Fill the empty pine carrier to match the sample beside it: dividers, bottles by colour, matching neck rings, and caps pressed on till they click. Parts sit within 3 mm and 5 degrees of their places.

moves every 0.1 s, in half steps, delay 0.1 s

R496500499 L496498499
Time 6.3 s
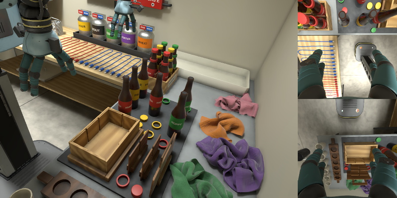C535 R440570364500600500544500590112t519434631i519566631m481566631r481434631e378527320 L479564471500600500456500410112t519566631i519434631m481434631r481566631e416504515

L496498501
L495498509500494500500
L496496523498486498500
R498498500 L494496539496476499500
L491496554494468499500
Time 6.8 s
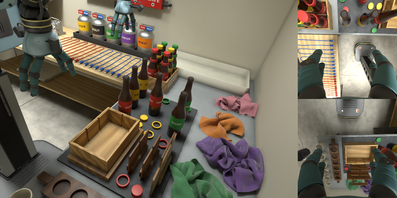C535 R440570364500600500544500590112t519434631i519566631m481566631r481434631e378527320 L479564474500600499461499408112t519566631i519434631m481434631r481566631e414505517

L487500567492458501500e471536545
L482508572490450504500e468548552
L477518571489446506500e469562556
L473530559485444509500e474576553
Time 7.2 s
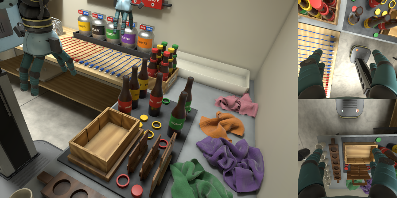C535 R440570364500600500544500590112t519434631i519566631m481566631r481434631e378527320 L477565484500600493485493401112t519566631i519434631m481434631r481566631e409511525

L471540543484444513500e484586547
L473550519485446517500e494598539
L474554492487452520500e512604526
L480554465489458520500e529606513
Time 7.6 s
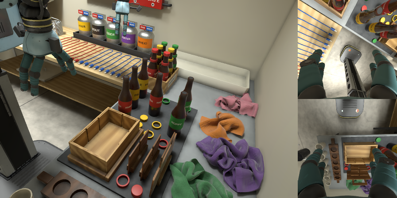C535 R440570364500600500544500590112t519434631i519566631m481566631r481434631e378527320 L473572489496599484514484402112t519566631i519434631m481434631r481566631e406525532

L486546439493466519500e546600498
L492534418499472516500e558588482
L496518405504480512500e570574468
Re500500502 L500504403511484506500e574552457
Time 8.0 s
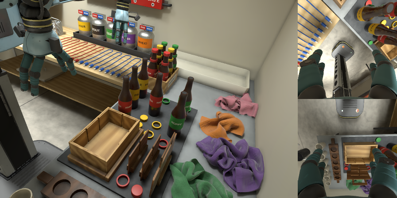C535 R440570364500600500544500590112t519434631i519566631m481566631r481434631e378527320 L472578479490597480532484407112t519566631i519434631m481434631r481566631e414539531

Re503500504 L500490405514486502500e573532451
L501478411520488497500e572514447
Re503500504 L501470421521490492500e564494449
R496498499 L503466431522492488500e555486450
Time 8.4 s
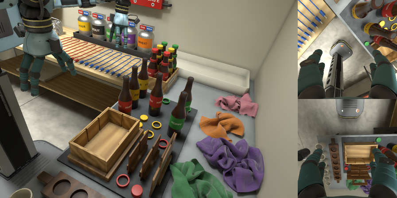C535 R440570364500600500544500590112t519434631i519566631m481566631r481434631e378527320 L473577465491599488539493408112t519566631i519434631m481434631r481566631e424543523

L503466445520492487500e543478456
L501468457518494487500e535476464
L499472470512494488500e524480474
L499480482509496490500e515484481
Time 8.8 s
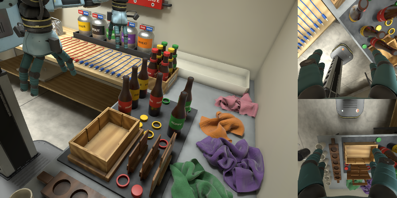C535 R440570364500600500544500590112t519434631i519566631m481566631r481434631e378526320 L473572458498600498542499409112t519566631i519434631m481434631r481566631e430539518

hold
hold
hold
hold
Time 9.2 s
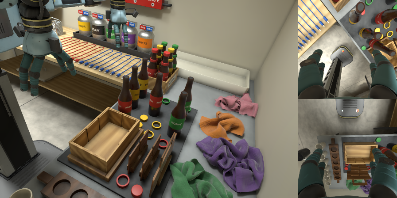C535 R440570364500600500544500590112t519434631i519566631m481566631r481434631e378527320 L474571457500600500543500410112t519566631i519434631m481434631r481566631e431538517

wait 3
L496498499
L493496497
hold
hold
L496498499
hold
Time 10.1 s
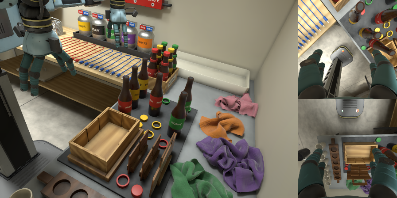C535 R440570364500600500544500590112t519434631i519566631m481566631r481434631e378527320 L473570457500600500543500410112t519566631i519434631m481434631r481566631e431538517

hold
B502501500
B509504500
B518508501
B528513501
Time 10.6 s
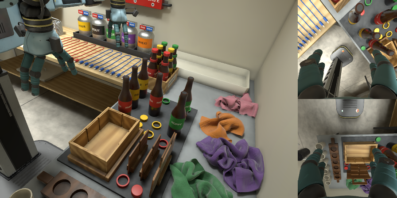C535 R443570364500600500544500590112t519434631i519566631m481566631r481434631e382527320 L476570457501600500543500410112t519566631i519434631m481434631r481566631e435538517

B536517501
B543520502
B548522502
B552523502
